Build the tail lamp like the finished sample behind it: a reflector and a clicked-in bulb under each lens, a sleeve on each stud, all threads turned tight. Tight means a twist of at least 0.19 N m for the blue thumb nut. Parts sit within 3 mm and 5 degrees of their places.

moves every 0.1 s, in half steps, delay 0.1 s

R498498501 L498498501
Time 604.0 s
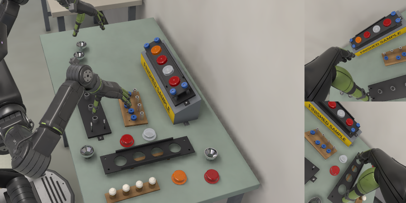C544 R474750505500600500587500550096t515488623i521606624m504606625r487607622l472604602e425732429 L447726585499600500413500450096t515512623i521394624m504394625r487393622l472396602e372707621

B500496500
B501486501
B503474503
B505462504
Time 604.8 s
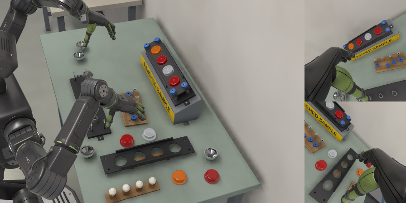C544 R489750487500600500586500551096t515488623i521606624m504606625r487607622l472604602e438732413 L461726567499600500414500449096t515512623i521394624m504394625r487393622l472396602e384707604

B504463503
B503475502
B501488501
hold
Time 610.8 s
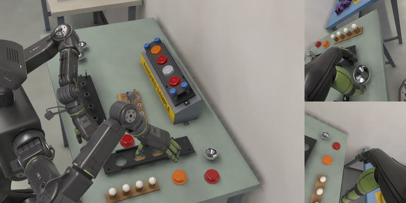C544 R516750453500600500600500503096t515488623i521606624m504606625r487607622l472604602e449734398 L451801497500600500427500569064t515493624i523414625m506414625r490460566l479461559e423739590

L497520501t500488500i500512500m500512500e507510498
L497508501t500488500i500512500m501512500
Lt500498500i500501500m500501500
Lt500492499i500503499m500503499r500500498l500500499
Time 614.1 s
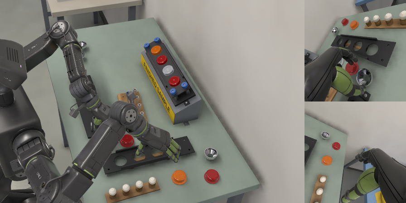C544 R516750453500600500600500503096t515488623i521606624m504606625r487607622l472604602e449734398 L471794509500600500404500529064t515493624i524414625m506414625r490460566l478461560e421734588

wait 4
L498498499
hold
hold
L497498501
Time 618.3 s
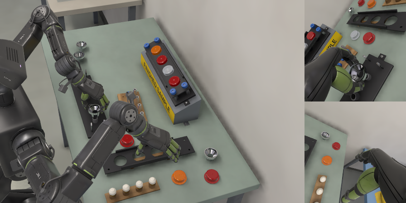C544 R516750453500600500600500503096t515488623i521606624m504606625r487607622l472604602e449734398 L454792540500600500401500514046t515483624i524422625m506422625r490457556l478458551e398734614

L497536501
L497530501
L497518501
hold
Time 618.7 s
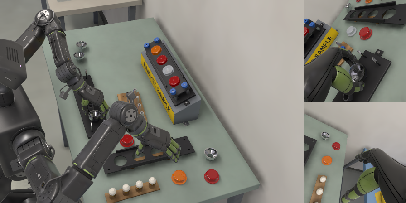C544 R516750453500600500600500503096t515488623i521606624m504606625r487607622l472604602e449734398 L454801540500600500401500514046t515483624i524422625m506422625r490457556l478458551e400739615

hold
hold
Lt500491499i500505499m500504499
L498496499t500499500i500501500m500501500
L498494499t500502500i500498500m500498500
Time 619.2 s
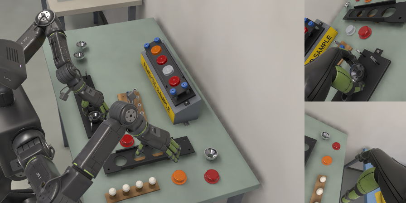C544 R516750453500600500600500503096t515488623i521606624m504606625r487607622l472604602e449734398 L454801540500600500401500514048t515484624i524422625m506421625r490457556l478458551e400739615

L499490502t500504500i500496500m500496500
L498478506t500507500i500492500m500493500r500501502l500501501
L495464515500498500500t500503500i500497500m500497500e475476505
L487462546500490500500t500505500i500496500m500496500r500502506l501502505
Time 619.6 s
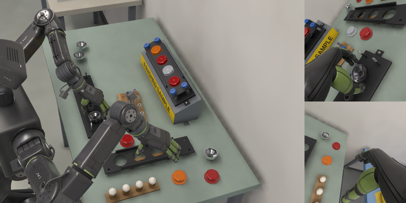C544 R516750453500600500600500503096t515488623i521606624m504606625r487607622l472604602e449734398 L454798541500600500401500514059t515489624i524416625m506416625r490458557l478459551e399738615

L478470579500482500500t500503500m500498500r500501504l501501503
L472480598500476500500l501501505
L472486605500474500500r500500502l500501504
L472490605499474502500l500501504e411516534
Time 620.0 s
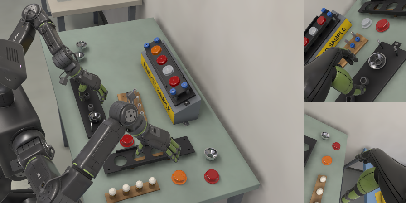C544 R516750454500600500600500503096t515488623i521606624m504606625r487607622l472604602e449734398 L450792558500600499400500500064t515493624i524414625m506414625r490459562l479461556e385737622

L473492603499474502500r500500502
L473492603502474501500r500500502
L472492605502474501500r500500502
L474492605502474501500r500500502
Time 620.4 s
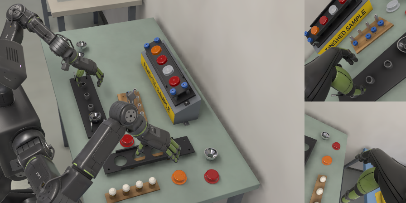C544 R516750453500600500600500503096t515488623i521606624m504606625r487607622l472604602e449734398 L444790580500600499402500481064t515493624i524414625m506414625r490459564l478461559e366742629

L474492605502474501500e429522506
L472492605502474501500
L472494605500474500500
L472500605500474500500
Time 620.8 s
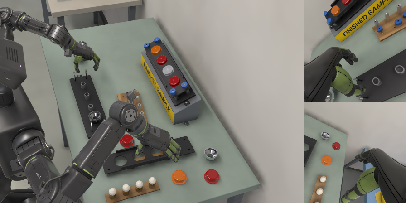C544 R516750453500600500600500503096t515488623i521606624m504606625r487607622l472604602e449734398 L439789603500600499408500462064t515493624i524414625m506414625r490459566l478461559e350748631

L472504605502474501500
L474506605502474501500
L475506603502474501500
L473506603502474501500
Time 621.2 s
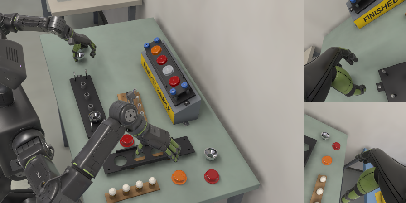C544 R515750453500600500600500503096t515488623i521606624m504606625r487607622l472604602e449734398 L433790626500600499417499445064t515493624i524414625m506414625r490459566l478461559e340755631

L473506603500474500500e478510495
L475508603500474500500e480506496
L475508603502474501500
L475508597502476501500
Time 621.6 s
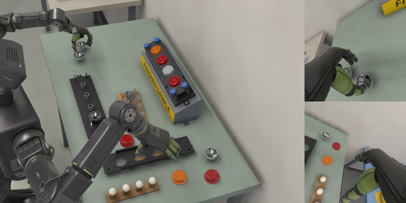C544 R515750454500600500600500503096t515488623i521606624m504606625r487607622l472604602e449734398 L427792651500600499431499428064t515493624i524414625m506414625r490459566l478461559e335759630

L477506589502478501500
L482504568502482501500
L488502542501488498500
L496500520
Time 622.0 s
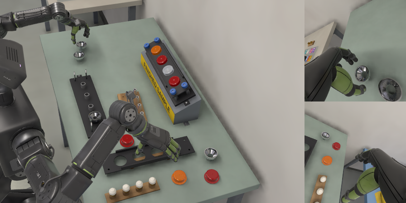C544 R515750454500600500600500503096t515488623i521606624m504606625r487607622l472604602e449734398 L423793666500600499440499420064t515493624i524414625m506414625r490459566l478461559e335759630

hold
L501496498502500501500
hold
hold
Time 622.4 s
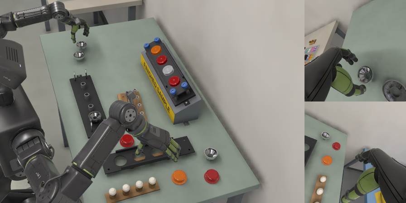C544 R515750454500600500600500503096t515488623i521606624m504606625r487607622l472604602e449734398 L423793667500600500441500419064t515493624i524414625m506414625r490459566l478461559e335760630

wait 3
L503500499
hold
hold
L500498500
hold
L500504500
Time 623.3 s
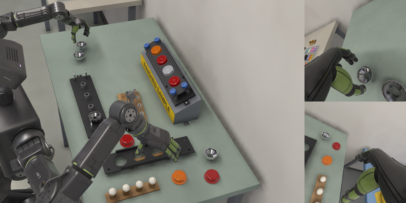C544 R515750454500600500600500503096t515488623i521606624m504606625r487607622l472604602e449734398 L423793667500600500441500419064t515493624i524414625m506414625r490459566l478461559e335759630

L502516501
L502530501
L502540501
L502538501
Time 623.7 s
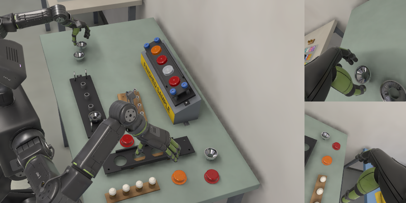C544 R515750454500600500600500503096t515488623i521606624m504606625r487607622l472604602e449734398 L424799667500600500441500419064t515493624i524414625m506414625r490459566l478461559e335761630

L500530500
L498518499t500488500i500512500m500512500
L498510499
Lt500489500i500511500m500511500
